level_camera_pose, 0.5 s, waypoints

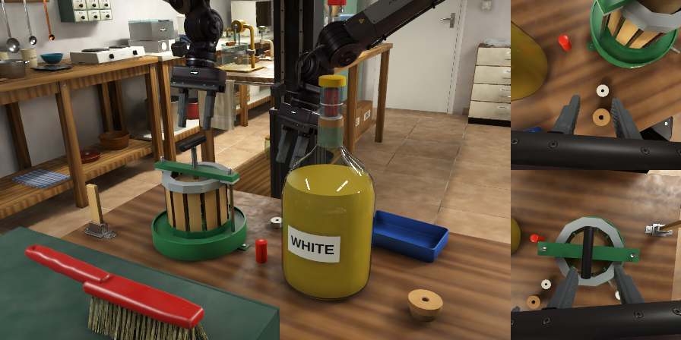R -140 247 946, -13 96 -26, -94 -4 32, 48. L 65 337 943, -29 94 -17, -53 -1 85, 42. Base. Camera 511, -1 36 93, 100 3 0
R465562486487596474406496532048 L516584486471594483447499585042 B500500500

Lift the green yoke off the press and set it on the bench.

R465571478484594470412500547008
